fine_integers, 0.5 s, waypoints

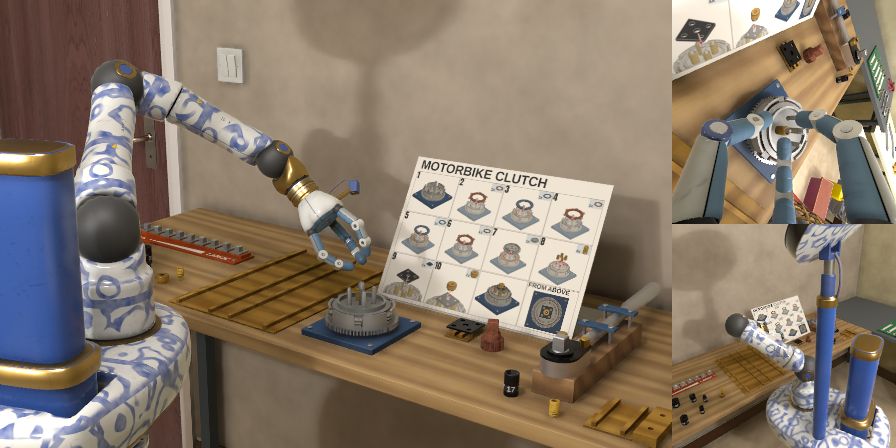R 396 -344 119, -23 -71 -66, -94 0 33, 29, tips 0 -23 147, 20 12 147, -19 11 146. Base. Camera -1280 -765 693, 92 25 -28, 26 -96 0
39603,-34418,11935,17597,-15273,4074,2932,0,-2290,14692,1972,1157,14682,-1918,1121,14616,0,0,0

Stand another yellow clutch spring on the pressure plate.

59040,-30560,12159,21631,-10562,6660,2953,0,-2306,14692,1938,1121,14681,-1930,1124,14612,3,-1,0
